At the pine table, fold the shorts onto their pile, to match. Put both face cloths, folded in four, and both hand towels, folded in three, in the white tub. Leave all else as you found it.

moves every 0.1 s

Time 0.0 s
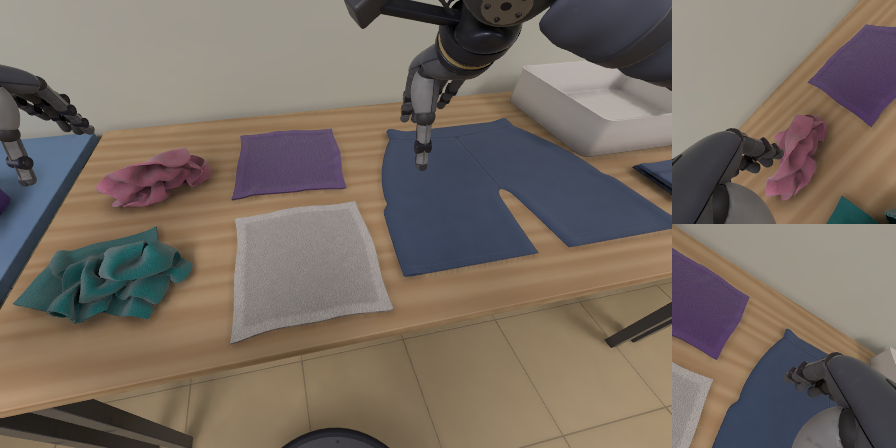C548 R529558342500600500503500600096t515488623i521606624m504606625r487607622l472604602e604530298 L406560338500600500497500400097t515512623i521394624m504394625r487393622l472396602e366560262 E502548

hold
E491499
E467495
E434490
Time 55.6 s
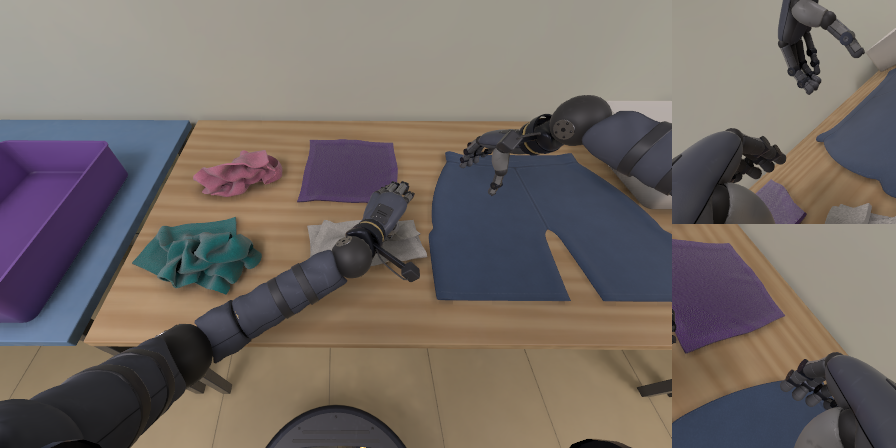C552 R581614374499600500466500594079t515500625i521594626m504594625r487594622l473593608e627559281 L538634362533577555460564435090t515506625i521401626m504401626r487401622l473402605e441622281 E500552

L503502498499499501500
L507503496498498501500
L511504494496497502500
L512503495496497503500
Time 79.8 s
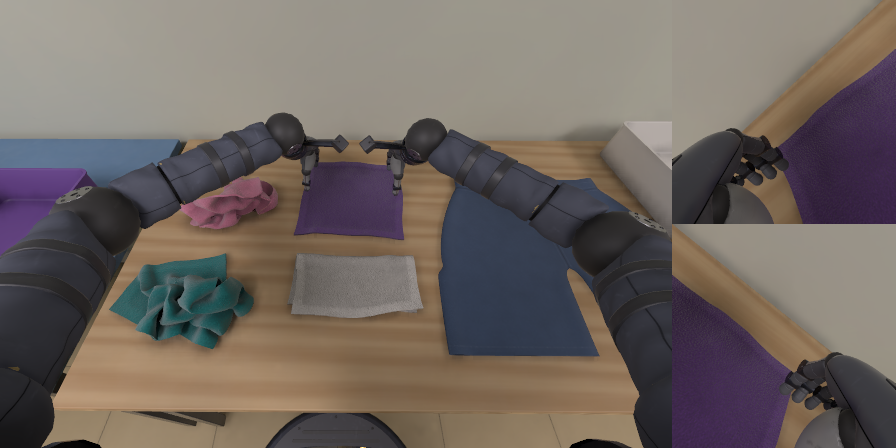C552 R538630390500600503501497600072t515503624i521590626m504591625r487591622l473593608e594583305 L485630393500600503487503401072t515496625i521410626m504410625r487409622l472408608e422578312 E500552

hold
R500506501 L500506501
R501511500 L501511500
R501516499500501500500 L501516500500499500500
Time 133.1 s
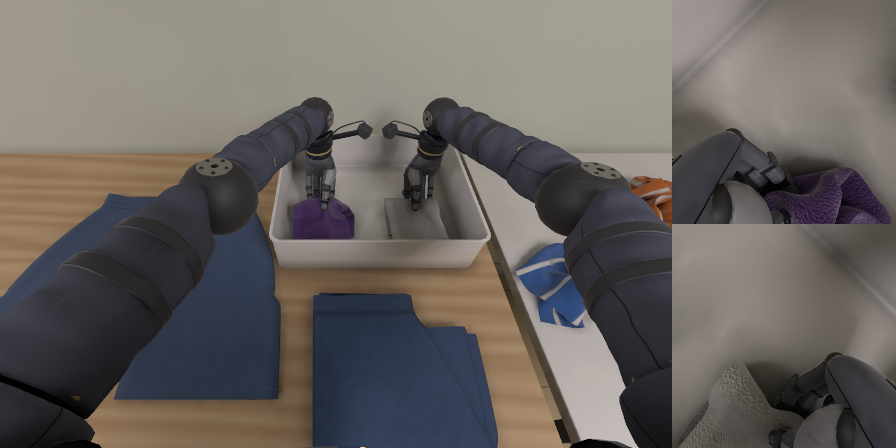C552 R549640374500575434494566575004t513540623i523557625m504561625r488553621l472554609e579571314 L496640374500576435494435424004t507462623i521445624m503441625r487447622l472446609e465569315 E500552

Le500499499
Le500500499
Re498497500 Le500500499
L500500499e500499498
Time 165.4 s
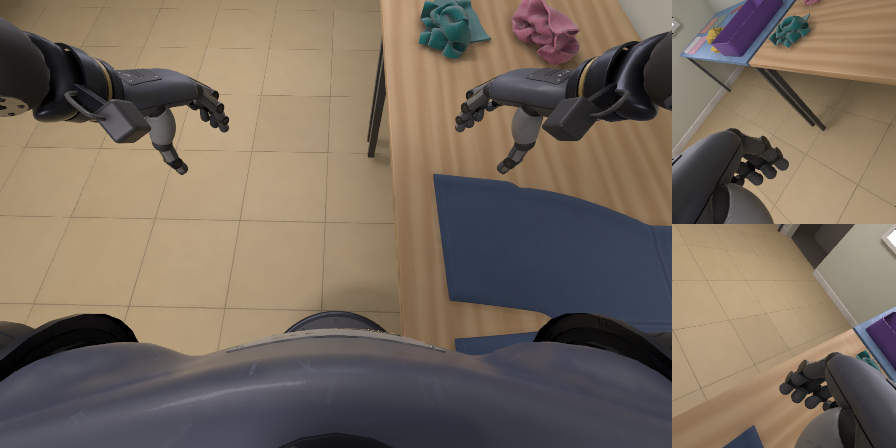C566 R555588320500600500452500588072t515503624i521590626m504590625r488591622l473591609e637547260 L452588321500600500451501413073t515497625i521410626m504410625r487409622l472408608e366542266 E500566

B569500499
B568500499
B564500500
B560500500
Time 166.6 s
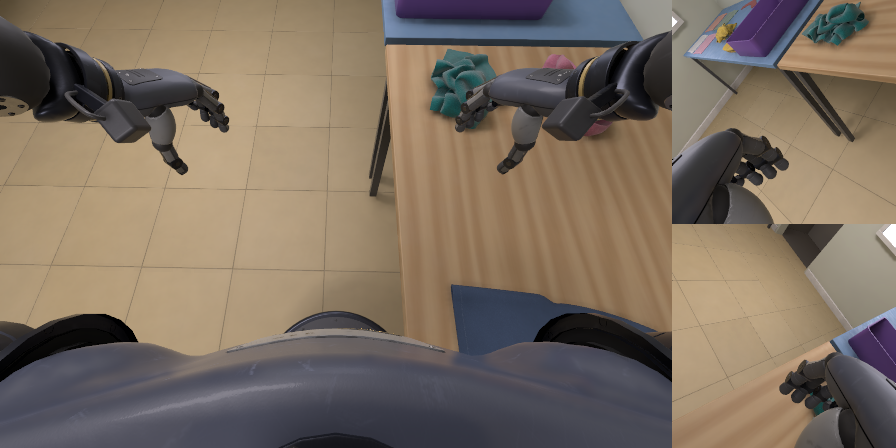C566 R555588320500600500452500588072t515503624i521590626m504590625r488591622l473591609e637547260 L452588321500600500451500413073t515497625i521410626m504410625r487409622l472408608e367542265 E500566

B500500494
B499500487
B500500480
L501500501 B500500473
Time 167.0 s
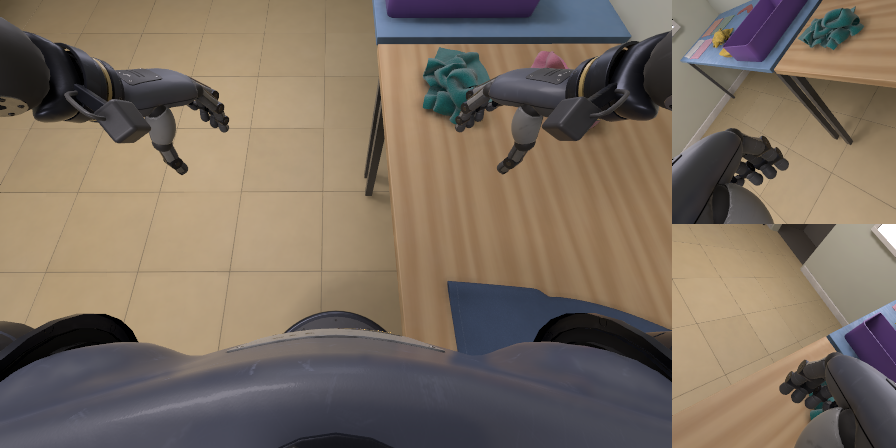C566 R555587320500600500452500588072t515503624i521590626m504590625r488591622l473591609e638547261 L452588321501600501451501413073t515497625i521410626m504410625r487409622l472408608e367542266 E500566

R501500500 B500500466
R501500499 B500500460
B500500454
B500500449
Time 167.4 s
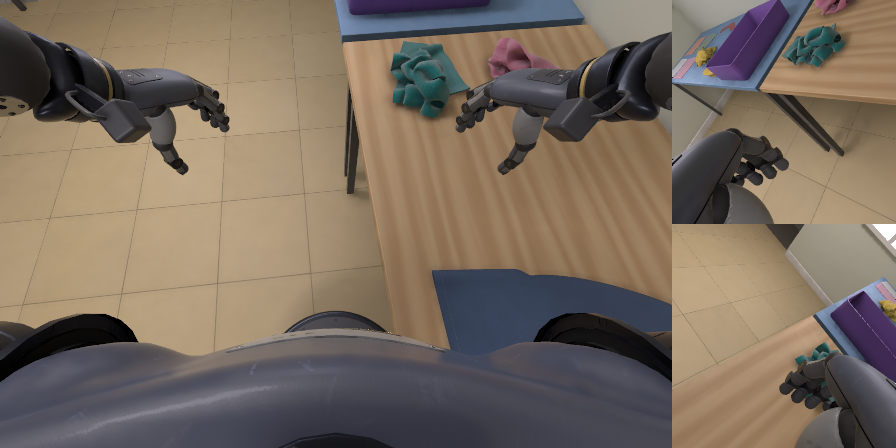C566 R555587320500600500452500588072t515503624i521590626m504590625r488591622l473591609e638547260 L453588321500600500451501413073t515497625i521410626m504410625r487409622l472408608e367542266 E500566

L501500501 B500500444
B500500439
R501500500 B500500434
B500500429
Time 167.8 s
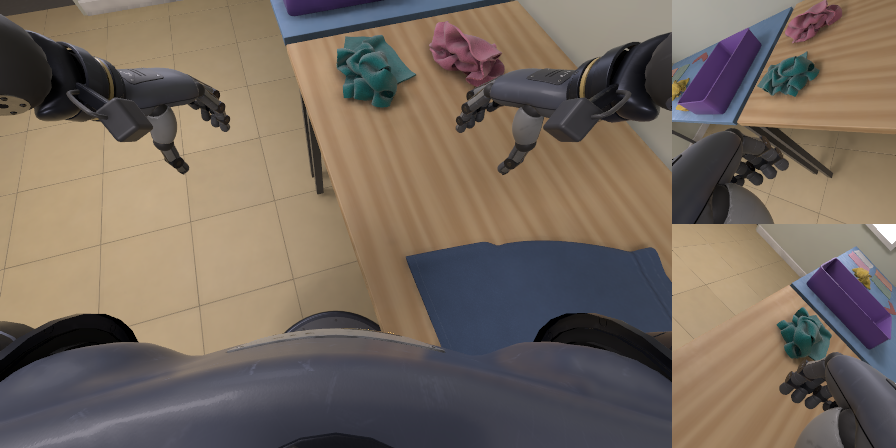C566 R555588320500600500452500588072t515503624i521590626m504590625r488591622l473591609e638547260 L453588321500600500451501413073t515497625i521410626m504410625r487409622l472408608e367542266 E500566

B500500426
B500500423
B500500421
B500500418
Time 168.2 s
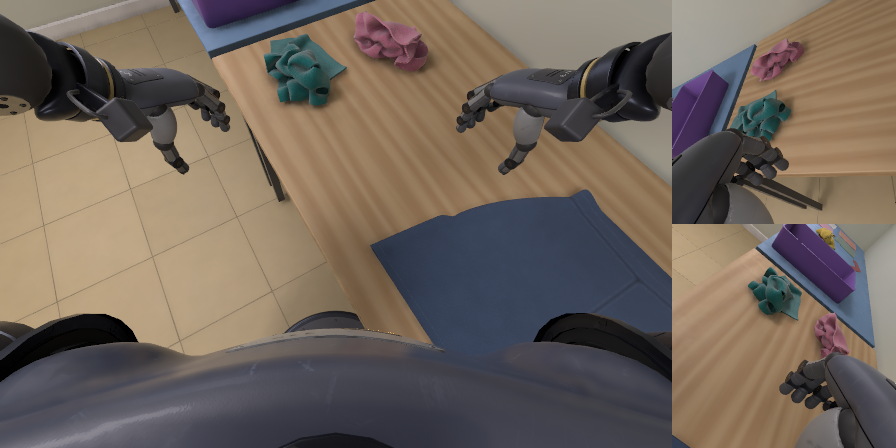C566 R555588320500600500452500588072t515503624i521590626m504590625r488591622l473591609e638547260 L453588321500600500451501413073t515497625i521410626m504410625r487409622l472408608e367542266 E500566

B500500416
B500500415
B500500415
R500500499 B500500415
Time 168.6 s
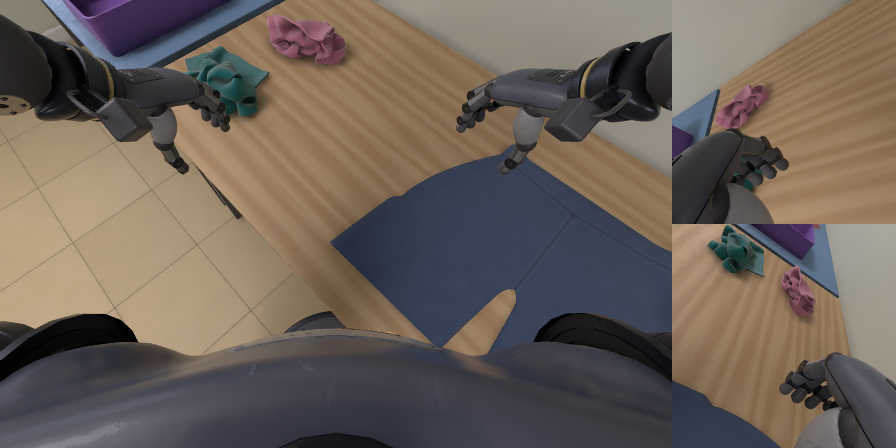C566 R555588320500600500452500588072t515503624i521590626m504590625r488591622l473591609e639547255 L453588321500600500451500413073t515497625i521410626m504410625r487409622l472408608e368542270 E500566

B500500415
B500500417
B500500419
B500500421
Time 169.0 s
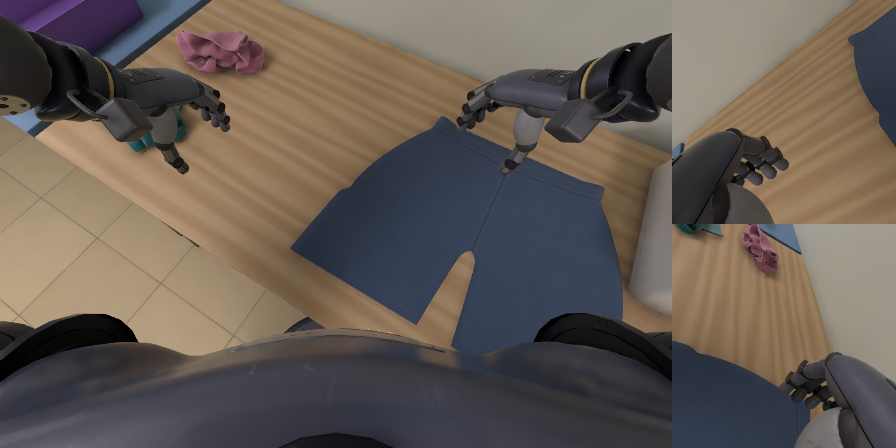C566 R555588320500600500452500588072t515503624i521590626m504590625r488591622l473591609e638547259 L453588321500600500451500413073t515497625i521410626m504410625r487409622l472408608e367542266 E500566

B500500423
B500500427
B500500431
B500500435
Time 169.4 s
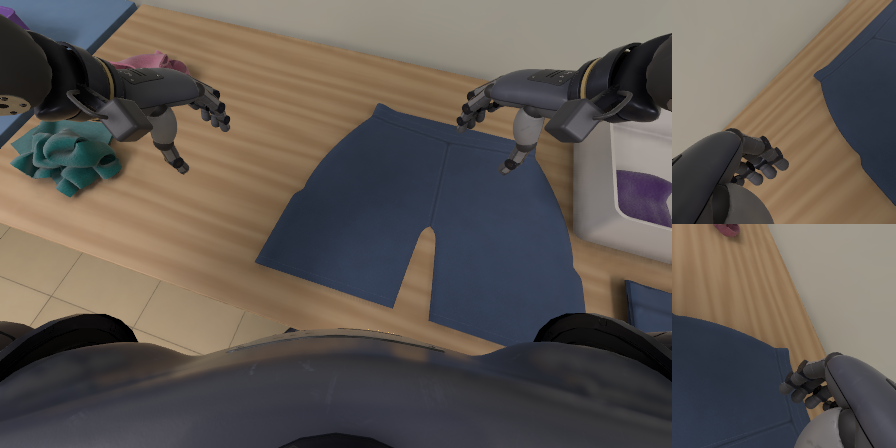C566 R555588320500600500452500588072t515503624i521590626m504590625r488591622l473591609e638547259 L453588321500600500451500413073t515497625i521410626m504410625r487409622l472408608e367542266 E500566

B500500440
B500500445
B500500451
B500500457
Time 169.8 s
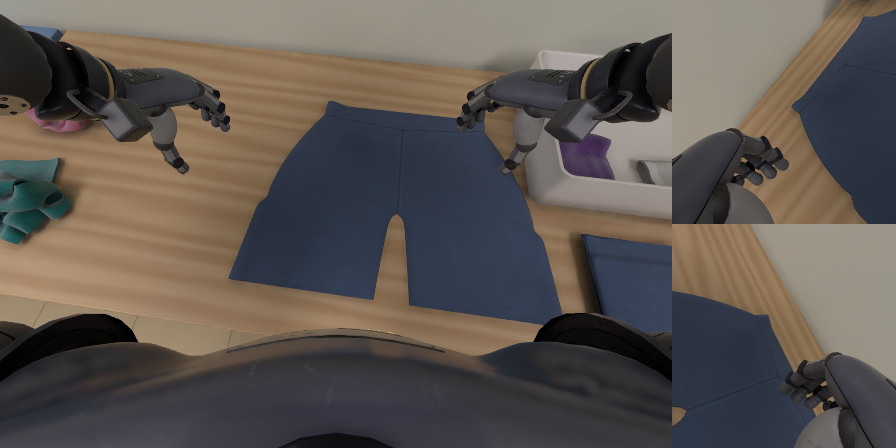C566 R555588320500600500452500588072t515503624i521590626m504590625r488591622l473591609e638547259 L453588321500600500451500413073t515497625i521410626m504410625r487409622l472408608e367542266 E500566

R499500500 B500500463
B500500469
L499500499 B500500475
B500500482
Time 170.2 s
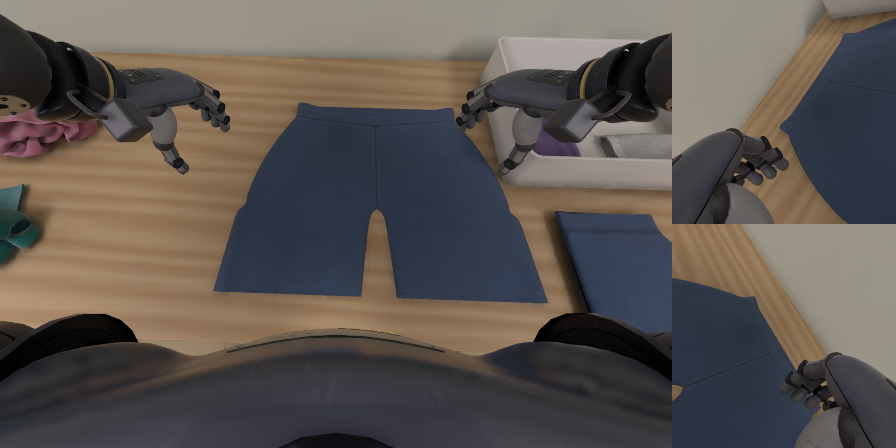C566 R555588320500600500452500588072t515503624i521590626m504590625r488591622l473591609e637547260 L453588321500600500451501413073t515497625i521410626m504410625r487409622l472408608e367542266 E500566

R499499501 B500500489
L499500500
hold
hold
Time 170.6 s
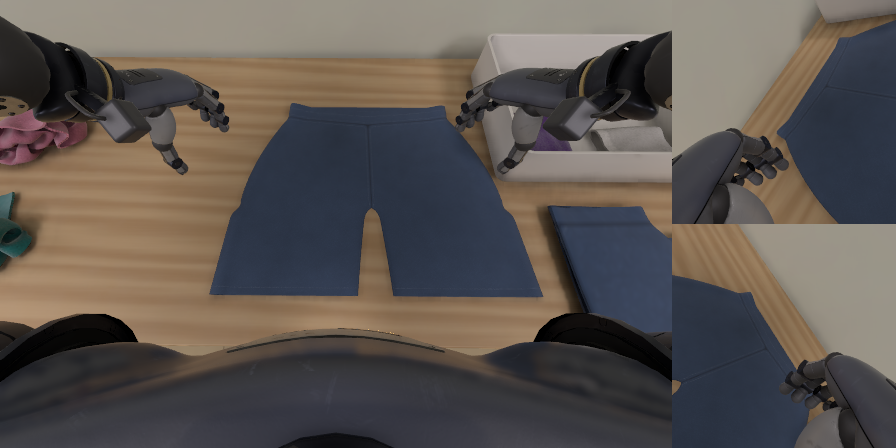C566 R555587320500600500452500588072t515503624i521590626m504590625r488591622l473591609e637547260 L452588321500600500451501413073t515497625i521410626m504410625r487409622l472408608e367542266 E500566

hold
hold
E500498
E500484
E500462
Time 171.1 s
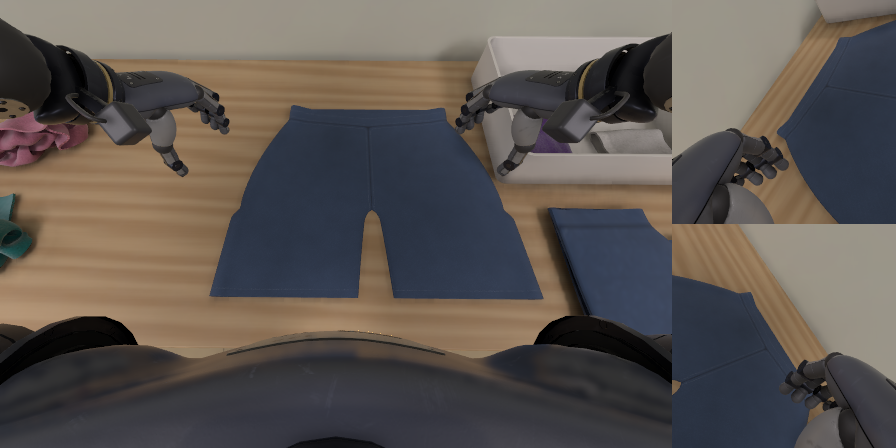C565 R555588320500600500452500588072t515503624i521590626m504590625r488591622l473591609e637547260 L452588321500600500451501413073t515497625i521410626m504410625r487409622l472408608e366542265 E500565

E500447
E500451
hold
hold
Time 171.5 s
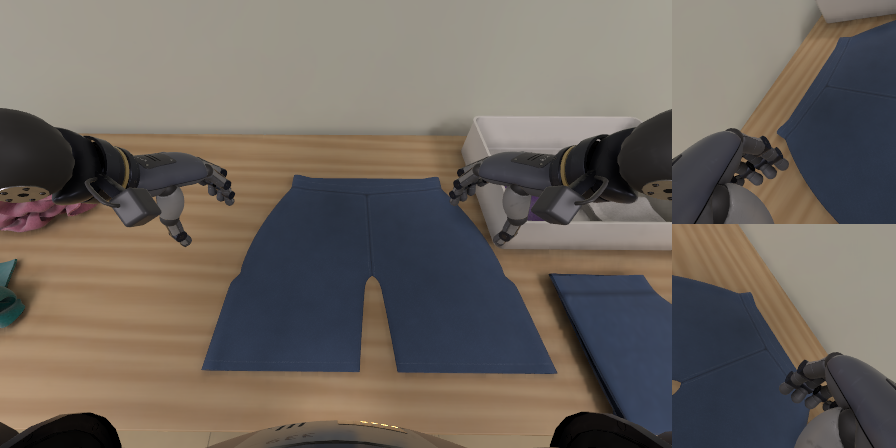C555 R555591318500600500452500588072t515503624i521590626m504590625r488591622l473591609e637550258 L452591318500600500452501412073t515497625i521410626m504410625r487409622l472408608e366545262 E500554

hold
hold
hold
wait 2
B500500496
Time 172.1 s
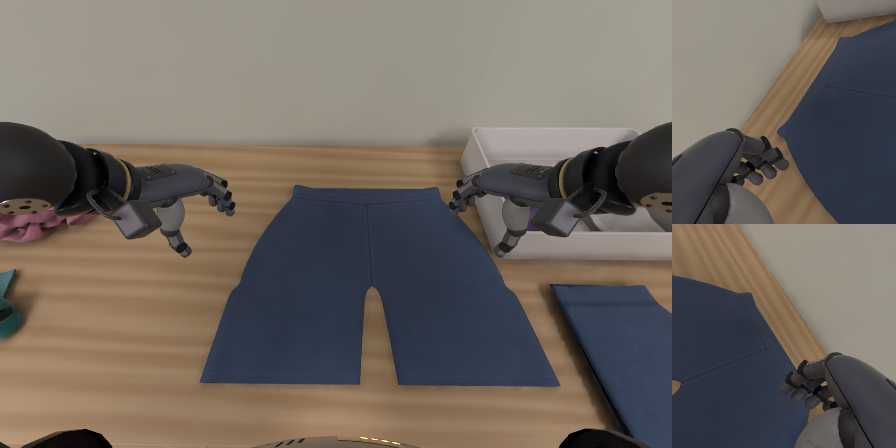C553 R555591317500600500452500588072t515503624i521590626m504590625r488591622l473591609e637551257 L452592317500600500452501412073t515497625i521410626m504410625r487409622l472408608e366546262 E500553

B500500485
B500500469
B500500454
R502500499 L502500500 B500500442
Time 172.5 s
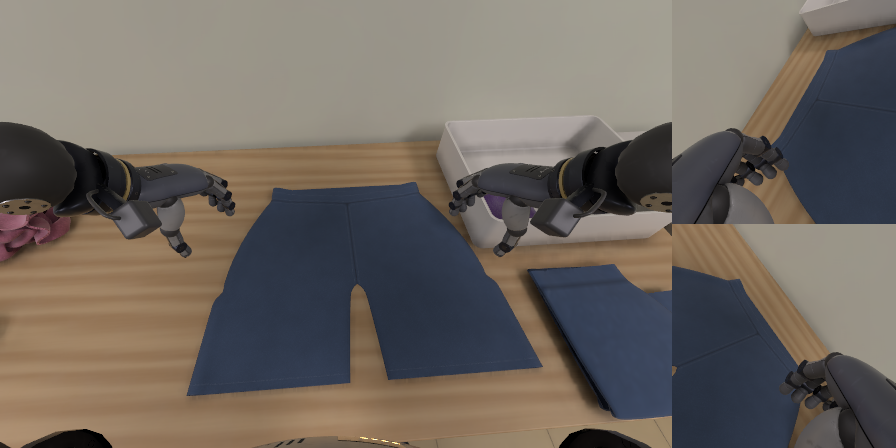C553 R555591317500600500452500588072t515503624i521590626m504590625r488591622l473591609e638551257 L452592317501600500452501412073t515497625i521410626m504410625r487409622l472408608e367546262 E500553

R502500499 L502500500 B500500434
B500500430
B500500430
L500499500 B500500434
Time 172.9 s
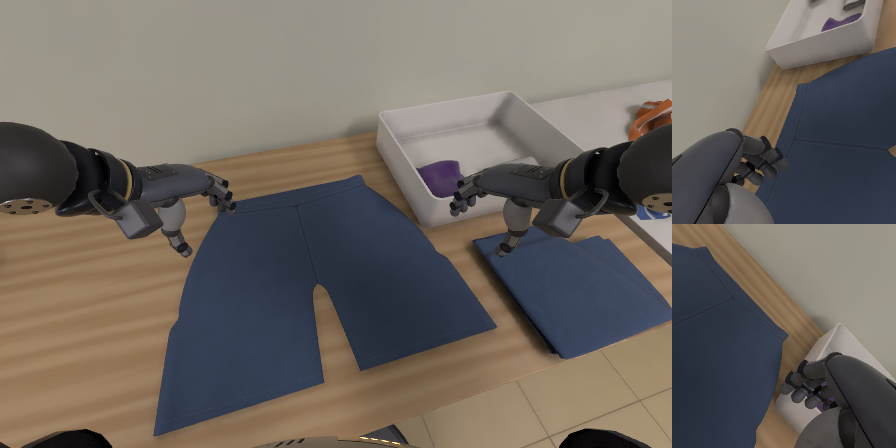C553 R555591317500600500452500588072t515503624i521590626m504590625r488591622l473591609e636551260 L452592317500600500452501412073t515497625i521410626m504410625r487409622l472408608e365546259 E500553

B500500442
L500500500 B500500452
B500500466
B500500482
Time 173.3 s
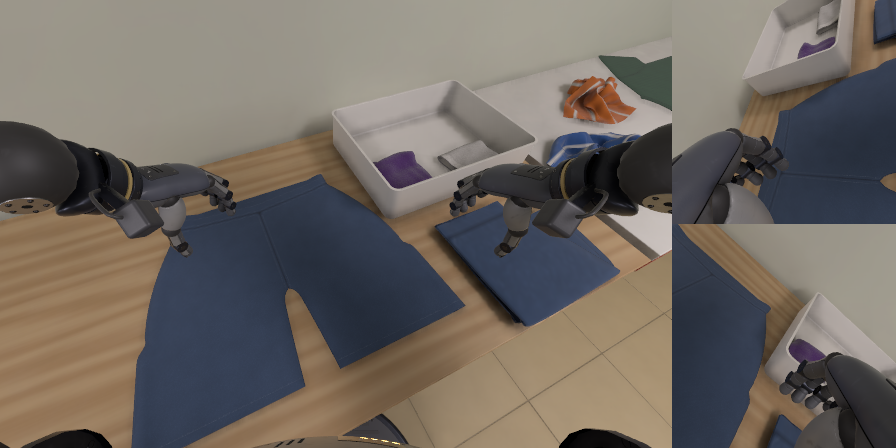C553 R555591317500600500452500588072t515503624i521590626m504590625r488591622l473591609e637551258 L452591318500600500452500412073t515497625i521410626m504410625r487409622l472408608e366546262 E500553

L498500499 B504500495
R498500501 B517500501
B532500501
B542500501
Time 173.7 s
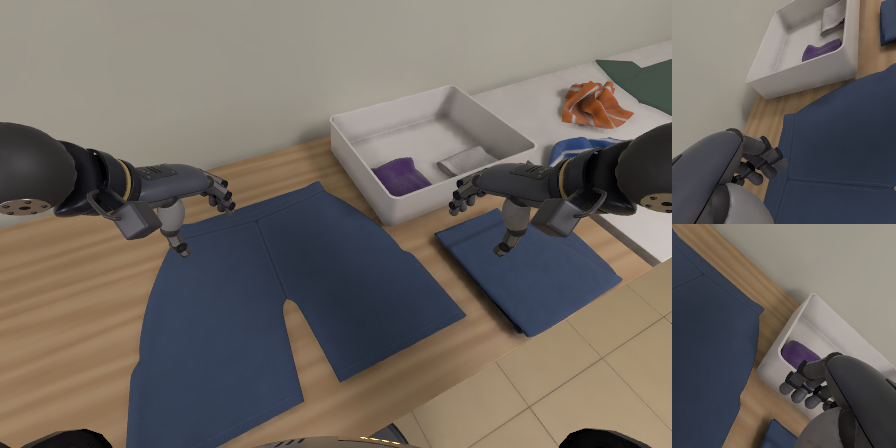C553 R555591318500600501452499588072t515503624i521590626m504590625r488591622l473591609e638551259 L452591318500600501452501412073t515497625i521410626m504410625r487409622l472408608e367546264 E500553

B543500500
B535500500
B519500500
hold
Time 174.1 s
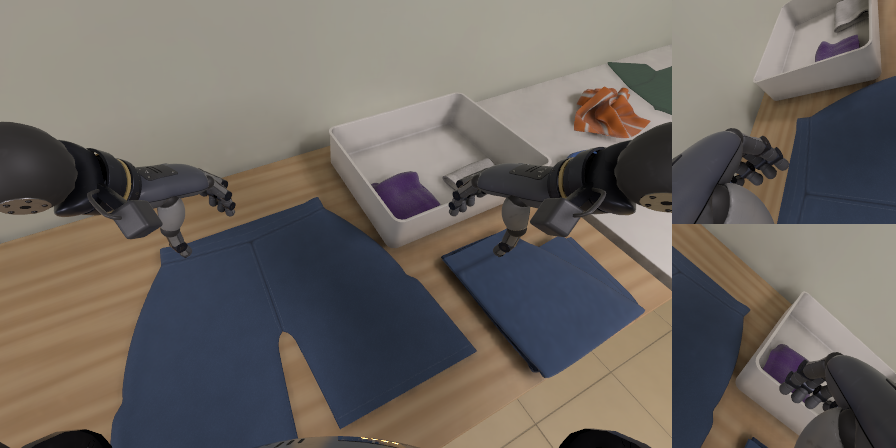C553 R555592317500600499452501588072t515503624i521590626m504590625r488591622l473591609e637551255 L452592317500600500452500412073t515497625i521410626m504410625r487409622l472408608e366546260 E500553

hold
hold
hold
hold
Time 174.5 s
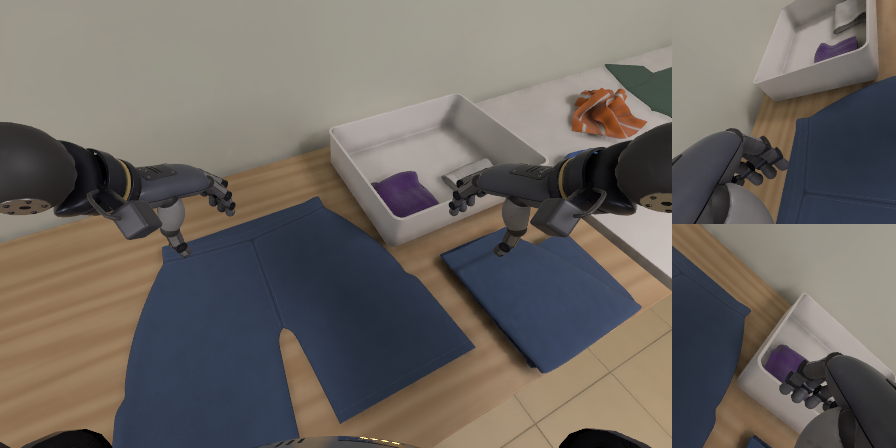C553 R555591317500600500452500588072t515503624i521590626m504590625r488591622l473591609e637551257 L452592317500600500452501412073t515497625i521410626m504410625r487409622l472408608e366546262 E500553

hold
hold
R500499498
hold
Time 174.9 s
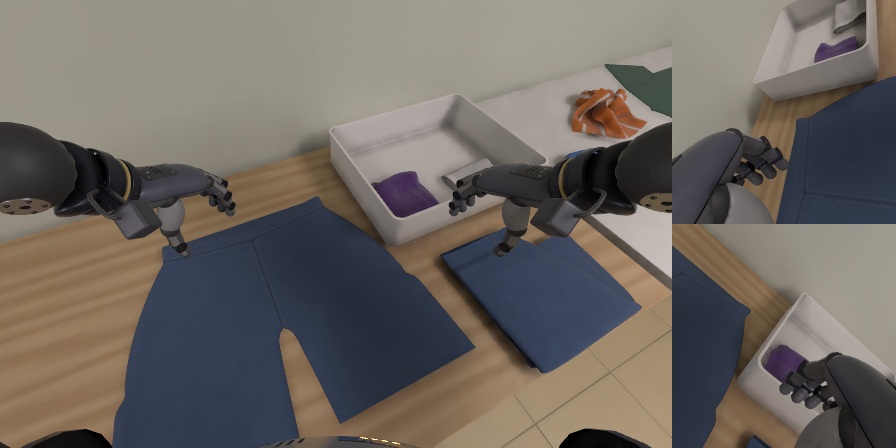C553 R555591317500600500452500588072t515503624i521590626m504590625r488591622l473591609e637551258 L452591317500600501452501412073t515497625i521410626m504410625r487409622l472408608e366546262 E500553

Lm500501500r500501500l500501500
L493502503500502500500t500498500
L484505507500504500500t500501500i500499500l500502501
L474510511500507499500t500499500m500501500r500502500
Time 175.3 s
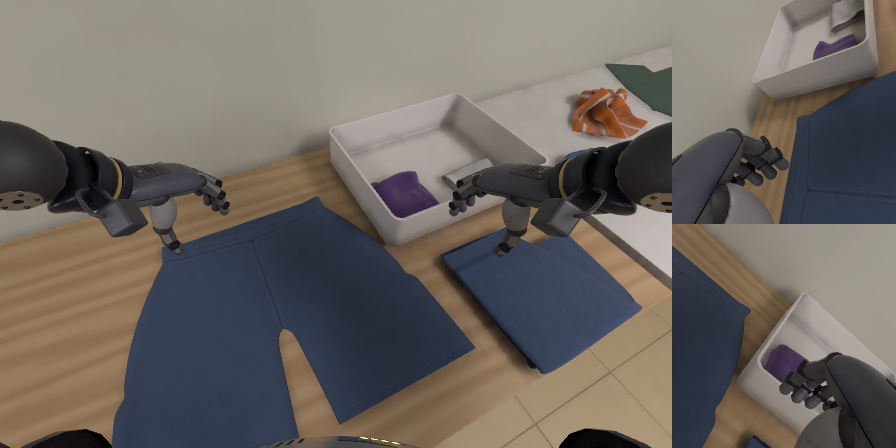C553 R555591317500600500452500588072t515503624i521590626m504590625r488591622l473591609e637551257 L448593320501600500448501415073t515497625i521409626m504410625r487410622l472409609e365547259 E500553

L467514514501510499500t500490500i500505500m500503500r500504500l500503501
L464517516501511499500t500497500i500503500m500504500
L465519516501512500500t500497500i500503500m500505500r500504500l500503500
L468520516501512500500t499499500i500503500l500502500
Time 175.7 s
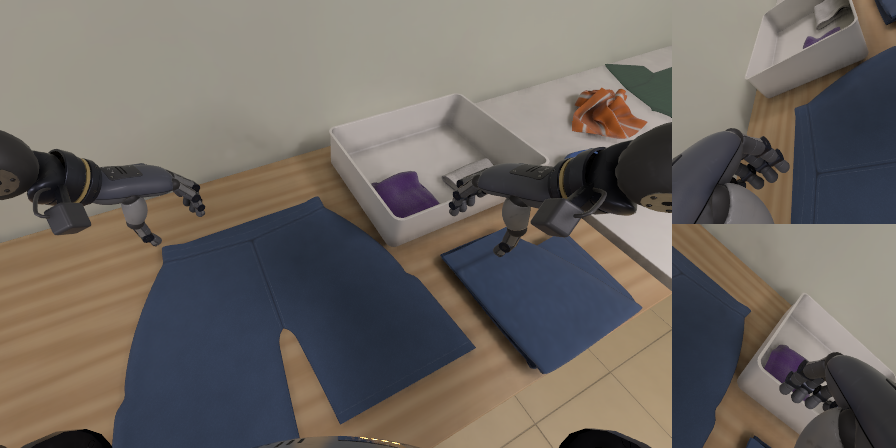C553 R555591317500600500452500588072t515503624i521590626m504590625r488591622l473591609e638551257 L433601326502600501434502425063t515492625i521413626m504415625r487415622l472413609e363551249 E500553

L470522515501511499500t500497500m500504500r500503500l500503500
L471524514501511499500i500503500
L472525513501512500500t500498500i500503500m500503500r500503500l500503500
L475525513501512500500t500497500i500504500m500502500r500503500
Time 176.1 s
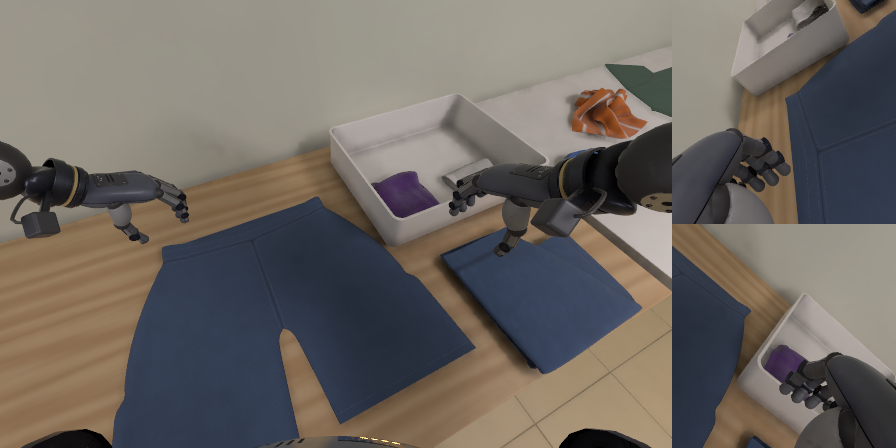C553 R555591317500600500452500588072t515503624i521590626m504590625r488591622l473591609e638551257 L421611332504600502423504437057t515489625i521417626m504419626r487418622l472417609e363553248 E500553

L478526513501511500500i500504500m500503500r500503500l500503500
L480528512502511499500t500499500i500501500m500501500r500502500
L481531511502510499500t500492499i500504499m500503499r500503500l500502500
L482534510501509500500t500497500m500502500
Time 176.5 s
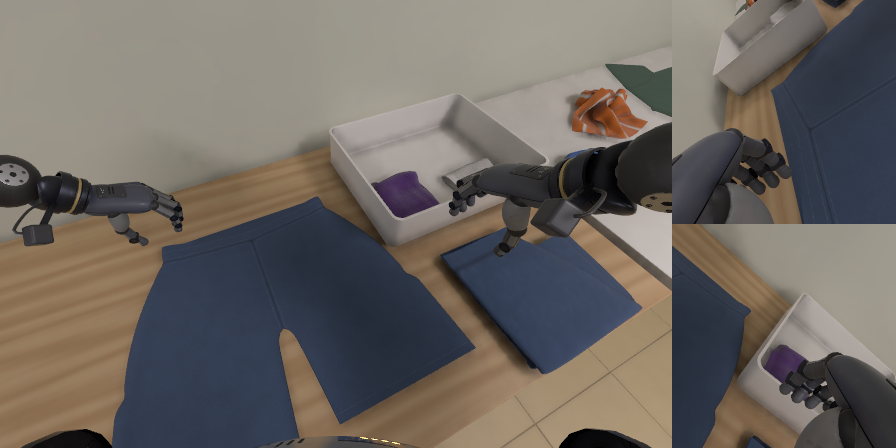C553 R555591317500600500452500588072t515503624i521590626m504590625r488591622l473591609e637551257 L412624338506600503414506449048t515484624i521421625m504422625r487421622l472419609e364554254 E500553

L484536509501509500500t500494499i500504499m500503499r500502500l500502500e505506522
L488531508501507499500t500501500i500501500m500501500l500500499e505504518
L492522506501505499500t500501500l500501500
L496513502500503500500
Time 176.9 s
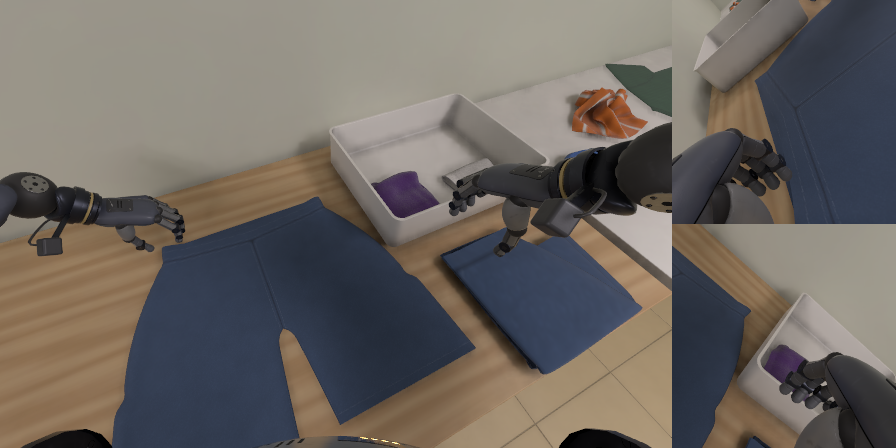C553 R555591317500600500452500588072t515503624i521590626m504590625r488591622l473591609e637551257 L408635340507600503410508457045t515483624i521423625m504423625r487422622l472420609e366557261 E500553

L499505501
L500500500
hold
hold
L500503500
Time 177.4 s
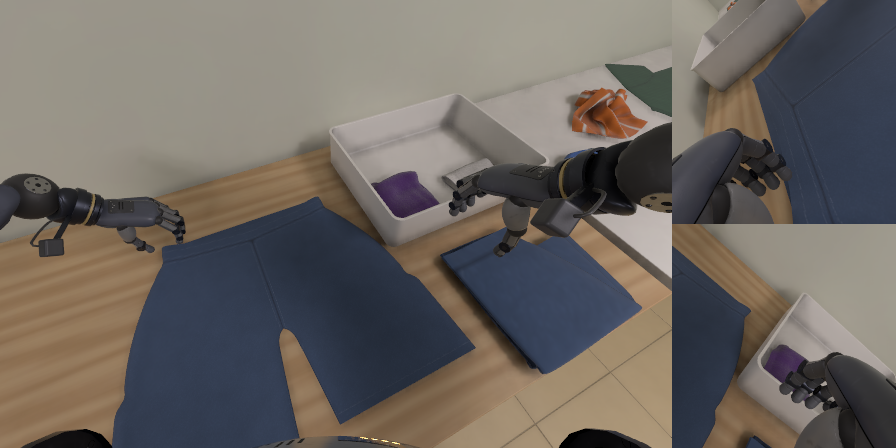C553 R555591317500600500452500588072t515503624i521590626m504590625r488591622l473591609e637551257 L407637341507600503410507458046t515483624i521423625m504423625r487422622l472421609e366557262 E500553

L499507500
L499512499500501500500
L498515499
L498514499
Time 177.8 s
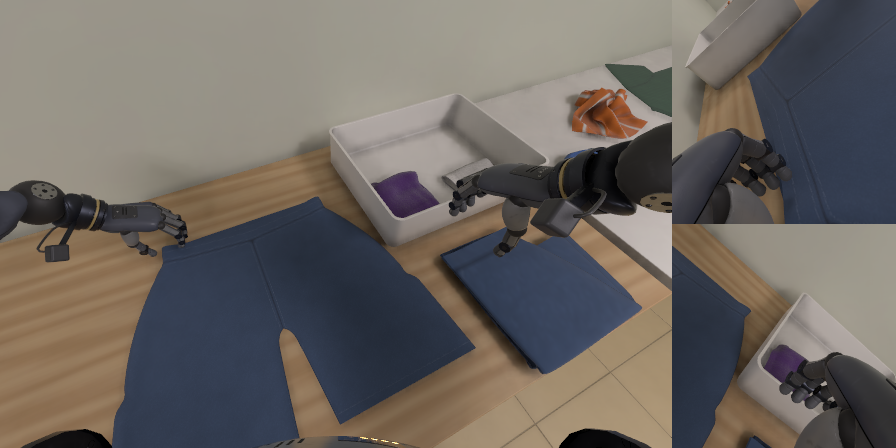C553 R555591317500600500452500588072t515503624i521590626m504590625r488591622l473591609e637551257 L406641340507600503409507458046t515483624i521423625m504423625r487422622l472421609e367559263 E500553

L499511499
L499506499
hold
hold
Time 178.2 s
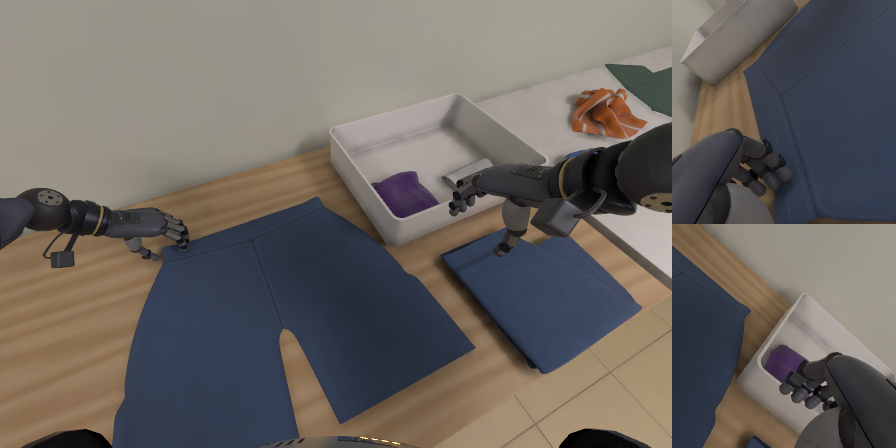C553 R555591317500600500452500588072t515503624i521590626m504590625r488591622l473591609e637551257 L406644340507600503409507459046t515483624i521423625m504423625r487422622l472421609e367560264 E500553

hold
L500501500
L500502500
hold
L501501500
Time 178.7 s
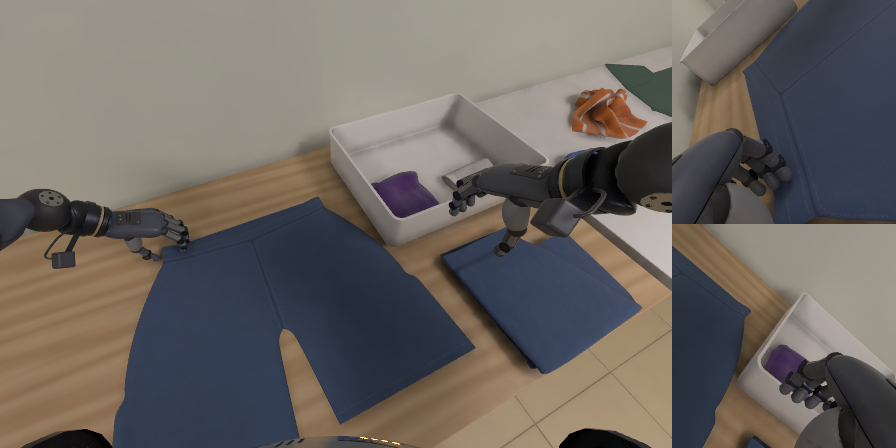C553 R555591317500600500452500588072t515503624i521590626m504590625r488591622l473591609e637551257 L406645340507600503409507459046t515483624i521423625m504423625r487422622l472421609e367560264 E500553

L501502500
hold
L500501500
L500502500
hold
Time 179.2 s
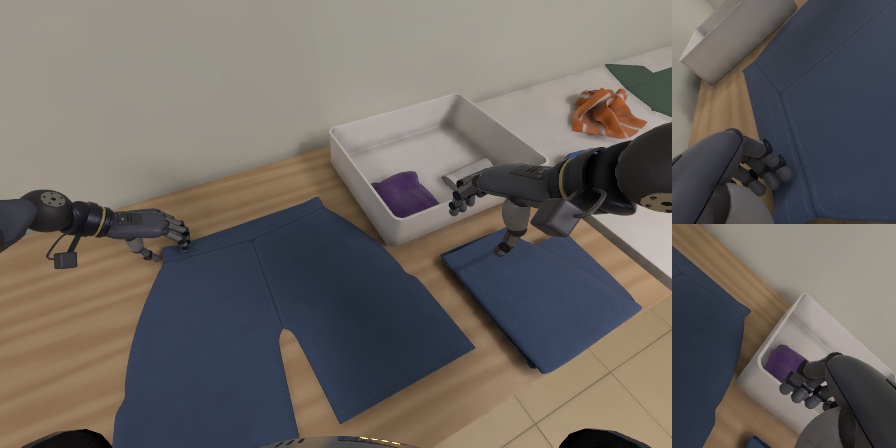C553 R555591317500600500452500588072t515503624i521590626m504590625r488591622l473591609e637551257 L406645340507600503409507458046t515483624i521423625m504423625r487422622l472421609e367561265 E500553

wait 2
Lt499498500i500501500m500501500r500502500l500501500
L500503500t500497500r500505500l500505500
Lt500491499i500504500m500502500r500505500
L501502500501500499500t501484497i500507499m500503499
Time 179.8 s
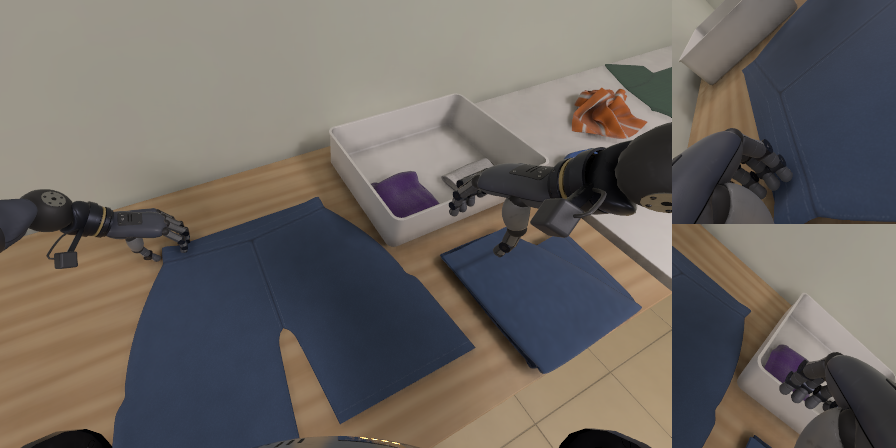C553 R555591317500600500452500588072t515503624i521590626m504590625r488591622l473591609e637551258 L406646340506600503409507458043t515482624i521425625m504424625r487427622l472425609e367561265 E500553

Lt501477495i500511498m500506499r500502500l500502500
Lt501480495i500511498m500507499r500503500l500503500
L501501500500500499500t501486496i500509498m500507499r500505500l500505500
Lt500493498i500506499m500506499r500506500l500506500
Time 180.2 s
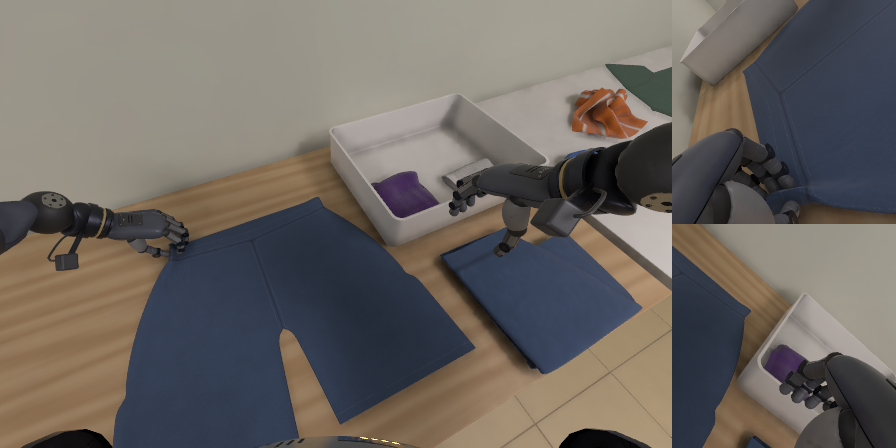C553 R555591317500600500452500588072t515503624i521590626m504590625r488591622l473591609e637551257 L407646340508600504409508458010t517458619i521437623m504431624r488430622l472428609e368561265 E500553

L501502501501500499500t499500501i500502500m500504500r500505500l500505500
L500502501501500499500t499503502i500501501r500504500l500504500
Lt499503502m500502501r500503500l500503500
L500502500500500499500m500502501r500503500l500503500
